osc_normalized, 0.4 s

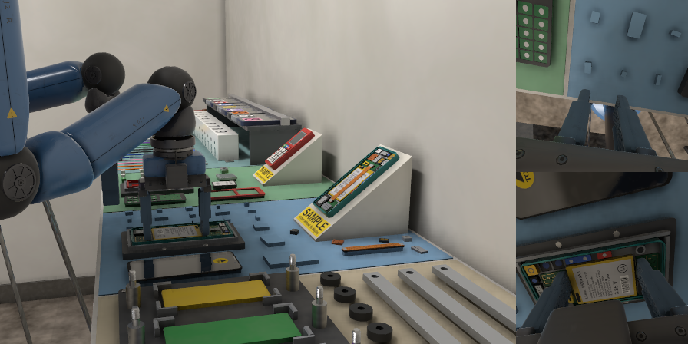R 291 0 20, 0 0 -100, -100 -2 0, 82. L 186 162 39, 0 0 -100, 1 -100 0, 30. Base. Camera 224 -891 314, 22 95 -22, 97 -23 0

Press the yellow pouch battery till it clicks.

[0.000, 0.000, 0.044, 0.000, 0.000, 0.000, 0.06, 0.000, 0.000, 0.000, 0.000, 0.000, 0.000, 0.36, 0.000, 0.000, 0.000]
